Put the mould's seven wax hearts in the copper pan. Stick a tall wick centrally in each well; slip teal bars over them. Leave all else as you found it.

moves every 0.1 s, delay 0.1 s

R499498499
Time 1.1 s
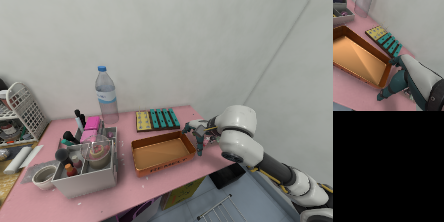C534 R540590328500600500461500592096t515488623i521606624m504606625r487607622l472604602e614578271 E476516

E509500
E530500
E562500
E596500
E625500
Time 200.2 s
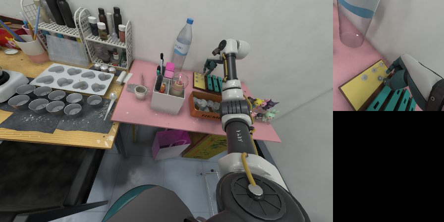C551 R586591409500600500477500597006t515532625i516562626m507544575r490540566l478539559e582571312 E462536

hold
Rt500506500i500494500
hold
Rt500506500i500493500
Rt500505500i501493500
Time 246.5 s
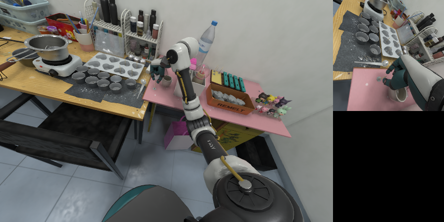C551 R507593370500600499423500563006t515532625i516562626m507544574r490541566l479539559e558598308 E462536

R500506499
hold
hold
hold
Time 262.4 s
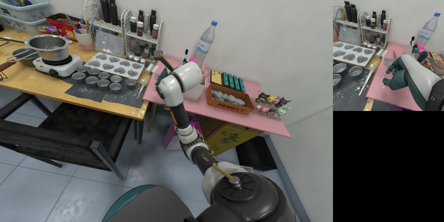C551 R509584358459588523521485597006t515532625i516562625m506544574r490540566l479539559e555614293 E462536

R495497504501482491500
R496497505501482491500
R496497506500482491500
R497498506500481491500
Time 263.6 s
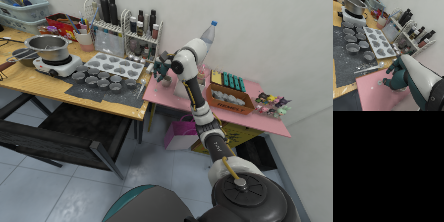C551 R507585365487599501442491581006t515532625i516562625m506544574r490540566l479539559e568597305 E462536

R501501504501482491500
R501501503501485493500
R502501502501489495500
R501500501500494497500
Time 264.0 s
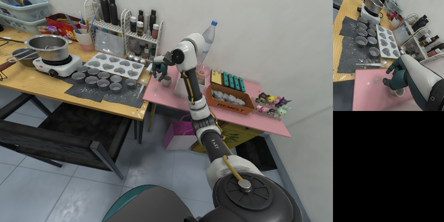C551 R508586367497600500424498565006t515532625i516562625m506544574r490540566l479539559e563595308 E462536

hold
hold
hold
R500505498501501500500
R500511498
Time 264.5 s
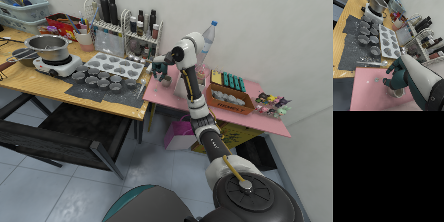C551 R508587368499600500422500563006t515532625i516562625m506544574r490540566l479539559e562595309 E462536

R500514498
R500512498
R500511498
R500510498
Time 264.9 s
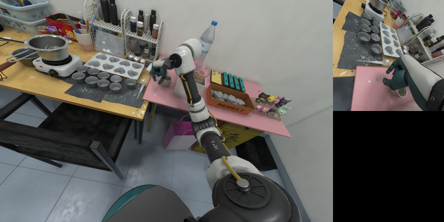C551 R508592367499600500423499563006t515532625i516562625m506544574r490540566l479539559e564597306 E462536

R500505499
R500501499500500499500
hold
hold
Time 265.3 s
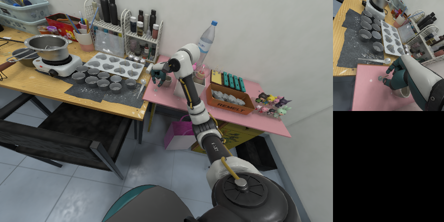C551 R509595367500600500423500563006t515532625i516562625m506544574r490540566l479539559e565599305 E462536

hold
Rt500506500i500495500
hold
Rt500506500i501495500
Rt500506500i501495500
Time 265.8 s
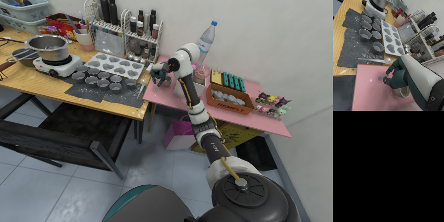C551 R509595367500600500423500563000t515536625i516558626m506544574r490540566l479539559e564599305 E462536

Rt500505500i501495500
Rt500505500i501495500
Rt500504498i500497498m500500499r500500499
R500496499i500497498m500500498r500501498l500500498
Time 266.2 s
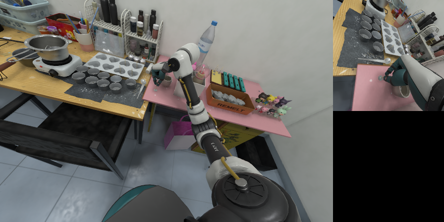C551 R509595367500600500423500563000t515540625i517555626m506544574r490540566l479539559e564599305 E462536

R500493499m500500497
R500489499r500501498l500500498
R500490498
hold
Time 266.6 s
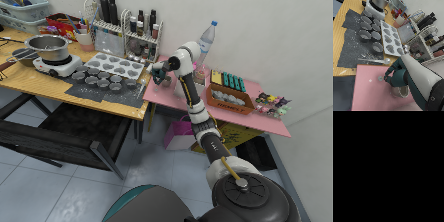C551 R509593367500600500423500563000t515540624i516555625m506544572r490541564l479539557e564598306 E462536

hold
hold
R493493500500499501500
R485488502501498501500
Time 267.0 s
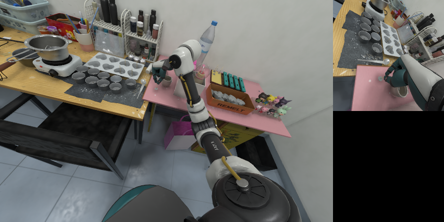C551 R509592367500600500423500563000t515540624i516555625m506544571r490541563l479539557e563598306 E462536

R472482504502497502500
R462480505503497502500
R454479504503496502500
R450480503503495502500
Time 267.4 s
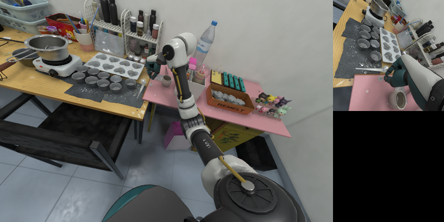C551 R499587369498600502421497561000t515540624i516555625m506544571r490541563l479539557e547598309 E462536

R449483502503495502500
R449485501503496502500
R449487499503497503500
R448488497503497503500
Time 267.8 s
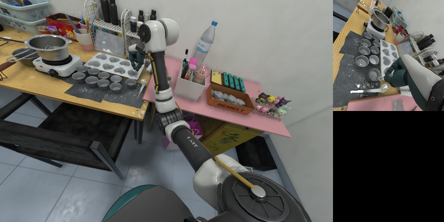C551 R479581371495600505417493555000t515541624i516555625m506544571r490541563l479539557e522593308 E462536

R448491496503497502500
R450492496502497501500
R459494496502498501500
R470496496
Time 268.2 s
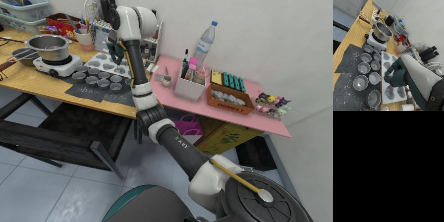C551 R458577370492599508415489551000t515541624i516555625m506544571r490541563l479539557e504587304 E462536

R483498496
hold
hold
hold
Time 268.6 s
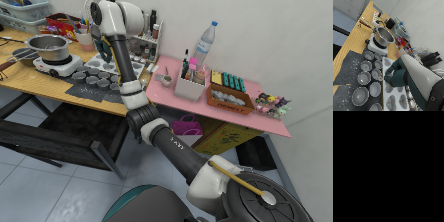C551 R450577369491599509414488550000t515541624i516555625m506544571r490541563l479539557e499584301 E462536

R500498499
B500499500
B503492500
B509480500
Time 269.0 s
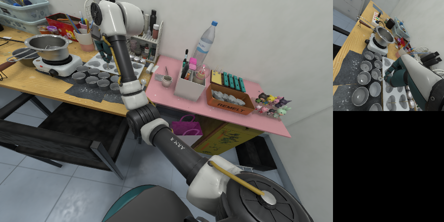C551 R450577369491599509415487550000t515541624i516555625m506544571r490541563l479539557e499584301 E462536

R502499501 B515466500
B520454501
B522447501
R501498499500499501500 B523445500
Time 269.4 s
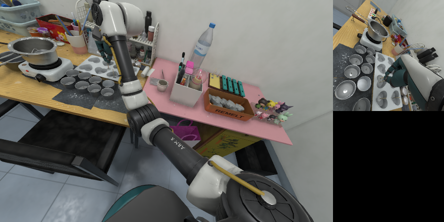C551 R450577370491599509415488550000t515541624i516555625m506544571r490541563l479539557e498584299 E462536

B521449500
B518458500
B513470501
R498496496 B507484500
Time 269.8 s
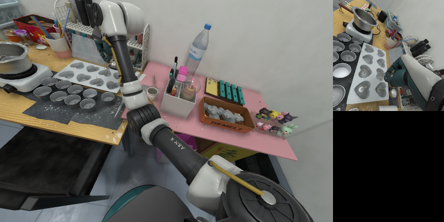C551 R449577369490599509414487550000t515541624i516555625m506544571r490541563l479539557e497584298 E462536

hold
hold
hold
hold
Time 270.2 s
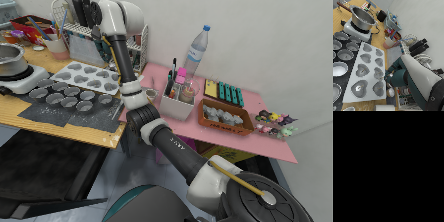C551 R449576369490599509414487550000t515541624i516555625m506544571r490541563l479539557e499584301 E462536

hold
hold
hold
hold
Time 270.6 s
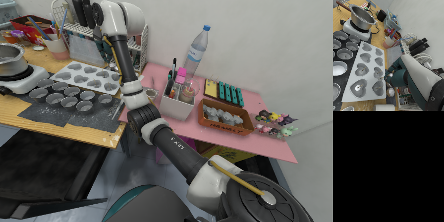C551 R450577369490599509414487550000t515541624i516555625m506544571r490541563l479539557e499584301 E462536

hold
hold
R492500499500499500500
R483502499499498499500
R470505497498497498500
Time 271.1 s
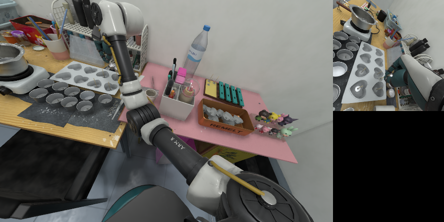C551 R448577370490599509414487549000t515541624i516555625m506544571r490541563l479539557e499584301 E462536

R461508495497497497500
R455512492497497497500
R453513489497496496500
R456514486498496496500
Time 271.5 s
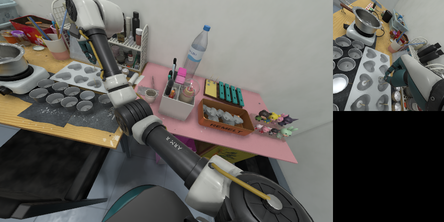C551 R432582368494600504411493546000t515541624i516555625m506544571r490541563l479539557e492577299 E462536

R461513484498496496500
R471513485499497497500
R480509488499498498500
R491505493
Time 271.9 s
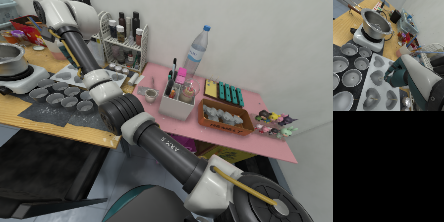C551 R418588362500600500409500541000t515541624i516555625m506544571r490541563l479539557e484569295 E462536

hold
hold
hold
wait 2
R501498499
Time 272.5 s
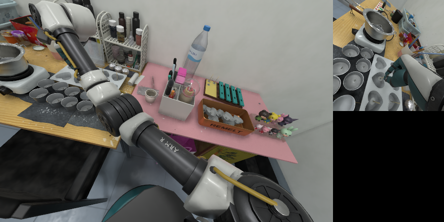C551 R417589361500600500409500541000t515541624i516555625m506544571r490541563l479539557e483569294 E462536

hold
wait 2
R502506498501500502500
R503513498501500504500
R503521498
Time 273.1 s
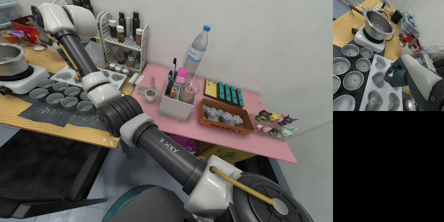C551 R418592361497600500409497541000t515541624i516555625m506544571r490541563l479539557e484573293 E462536

R501520499500500502500
R500517498
R500512499
hold
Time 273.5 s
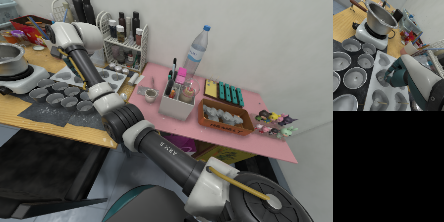C551 R418598361495600500409496541000t515541624i516555625m506544571r490541563l479539557e485577292 E462536

R500501498
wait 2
R500499499
hold
R500500499
hold
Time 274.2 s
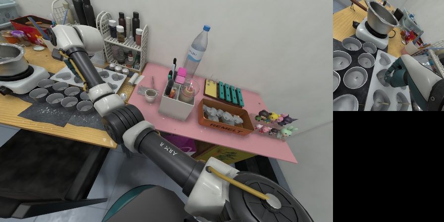C551 R417599362495600500409496541000t515540624i516554625m506544571r490541563l479539557e485578292 E462536

hold
R500499499
R500497499
hold
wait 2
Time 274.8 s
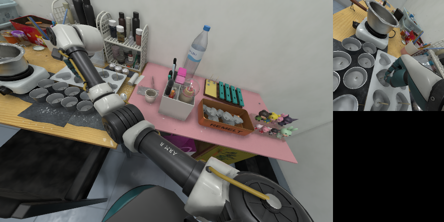C551 R418599362496600500409496541000t515540624i516554625m506544571r490541563l479539557e485578292 E462536

Rt501501500i500499500
R500497498t500499500i500499500
Rt500498500i500502500
R500496498t500496500i500504500
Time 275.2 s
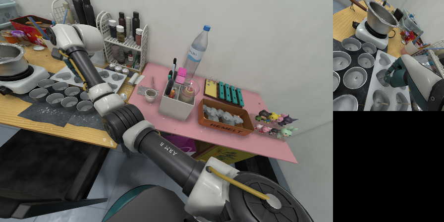C551 R418599361496600500409496541000t515539624i516554625m506544571r490541563l479539557e485578292 E462536

R500491499t500494500i499507500m500500501r500500501l500500501
R500485499t500494500i499505500m500500502r500500502
R501481499t500496500l500500502
R502478499m500500502
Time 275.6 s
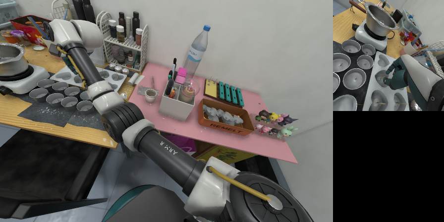C551 R418596361496600500409496541004t515533624i516560625m506544573r490541565l479539558e485576292 E462536

R507470502501501500500i500501500r500499501
R513462506500502500500
R522456512500504500500
R530455517499505499500
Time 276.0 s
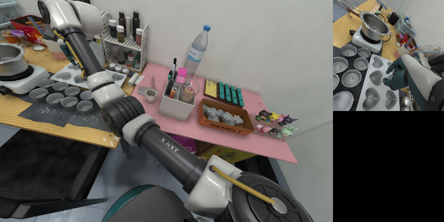C551 R421583364495600501410496543005t515532624i516561625m506544574r490540566l479539559e485571295 E462536

R536456520499505499500
R539457521499506500500
R541462519500506500500
R543463520500507499500
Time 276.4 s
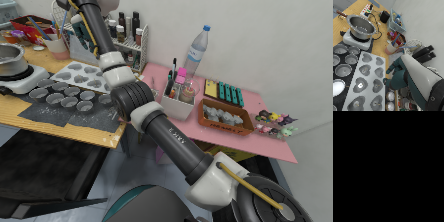C551 R436566372496600500413496550005t515532624i516561625m506544574r490540566l479539559e490563302 E462536

R544464519500507499500
R545465519500507499500
R546467518500507500500
R547468517500507500500
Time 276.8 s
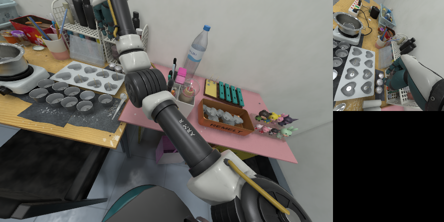C551 R454553380497600500419497558005t515532624i516561625m506544574r490540566l479539559e498555309 E462536

R548469515501507499500
R549469514501508499500
R550470513501508499500
R551471512501508499500
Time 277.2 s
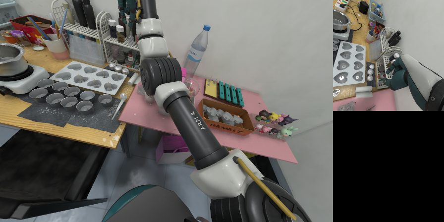C551 R473541387497600501425497566005t515532624i516561625m506544574r490540566l479539559e507547315 E462536

R552472510502508499500
R552473508502508499500
R553474506503509500500
R554476505503509500500
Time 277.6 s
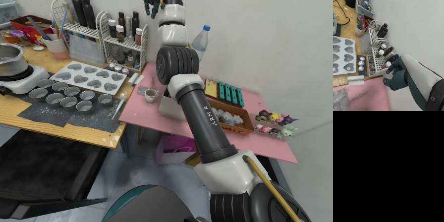C551 R495530392498600504433496574005t515532624i516561625m506544574r490540566l479539559e516540319 E462536

R555478504502509499500
R557479503502509499500
R556482502502509499500
R556484502503509499500
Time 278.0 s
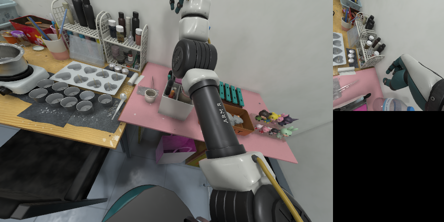C551 R517522394499600507443494582005t515532624i516561625m506544574r490540566l479539559e526535321 E462536

R557487501502509499500
R558490500502510499500
R559495500502510499500
R558499501502509499500
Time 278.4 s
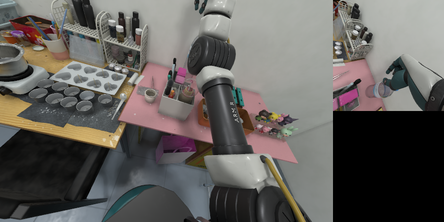C551 R540518395501600510454492589005t515532624i516561625m506544574r490540566l479539559e537532322 E462536

R558504501501509500500
R557509502501509500500
R555516502500509500500
R554522503499509500500
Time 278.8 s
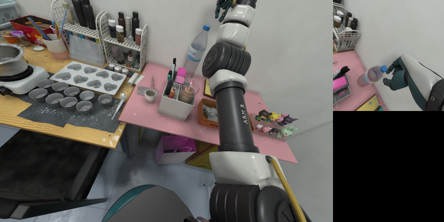C551 R564521397503599511466491594005t515532624i516561625m506544574r490540566l479539559e550533323 E462536

R550527504499508500500
R547532505498508501500
R543537506498507501500
R540540506498507501500
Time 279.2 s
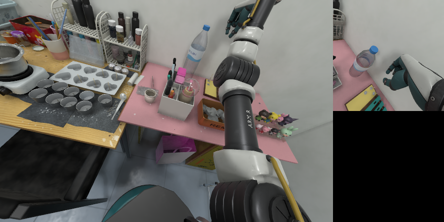C551 R584533399503600508477493597005t515532624i516561625m506544574r490540566l479539559e562540322 E462536

R537544505498506501500
R534546505497505501500
R529549505497505501500
R525552504498504501500
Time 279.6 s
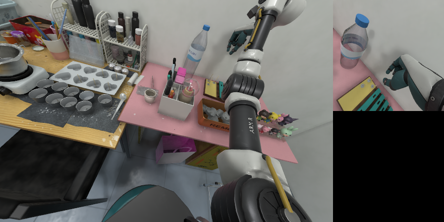C551 R599552402502600504485497599005t515532624i516561625m506544574r490540566l479539559e574549319 E462536

R521554503498504501500
R516552502
R509547501499502501500
R505537499
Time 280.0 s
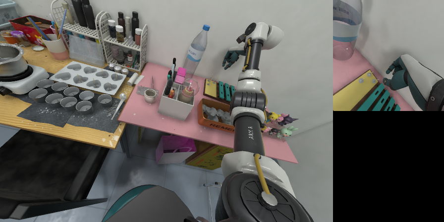C551 R607574404501600501489499599005t515532624i516561625m506544574r490540566l479539559e585559312 E462536

R501521498
hold
hold
hold
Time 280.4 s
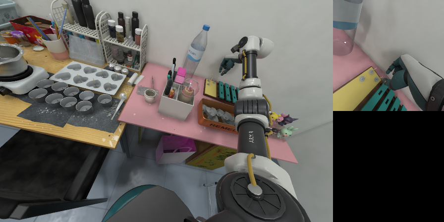C551 R608582404500600500490500600005t515532624i516561625m506544574r490540566l479539559e591563308 E462536

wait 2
R499499496
hold
R499498496
hold
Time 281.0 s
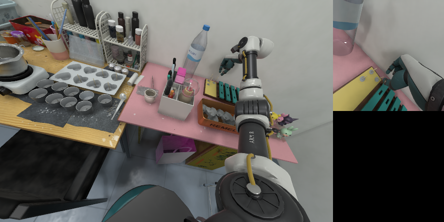C551 R607582404500600501490500600005t515532624i516561625m506544574r490540566l479539559e592563308 E462536

hold
hold
R500505498
R500512499
R500516499
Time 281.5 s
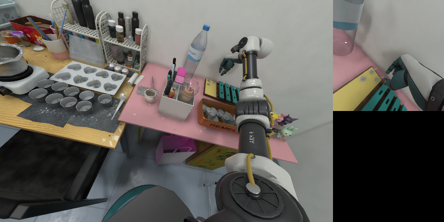C551 R607583404500600501490499600005t515532624i516561625m506544574r490540566l479539559e592563307 E462536

R500513498
R500512497500500500500
R499510497
R499506497
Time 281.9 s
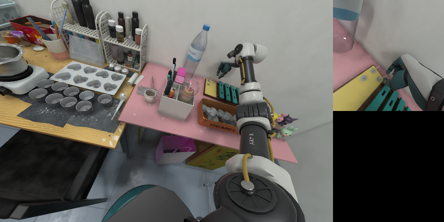C551 R608589405500600500490500600005t515532624i516561625m506544574r490540566l479539559e594565305 E462536

hold
hold
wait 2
Rt500505500i500496500
hold
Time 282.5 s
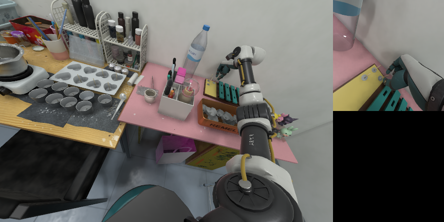C551 R607591405500600500490500599005t515532624i516561625m506544574r490540566l479539559e595565305 E462536

Rt500505500i500496500
Rt500504500i500496500
Rt500504500i500496500
Rt500504500i501495500
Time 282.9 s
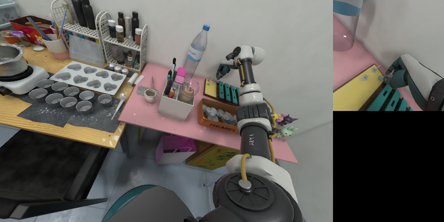C551 R607591405500600500490500599000t515537624i516556625m506544574r490540566l479539559e595565305 E462536

hold
R499496497t500502499i500497499m500500499r500500499
R499494497m500500498r500501498l500500499
R499491497m500500497l500500498
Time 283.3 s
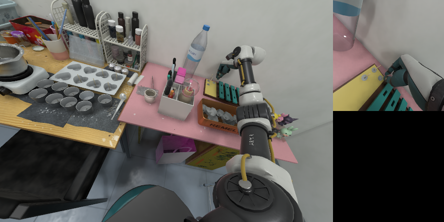C551 R607591405500600500490500599000t515539625i516554626m506544574r490540566l479539559e595565305 E462536

R500490497i500499499r500500498
R500492497
Rt501503499i501498499m500500499
hold
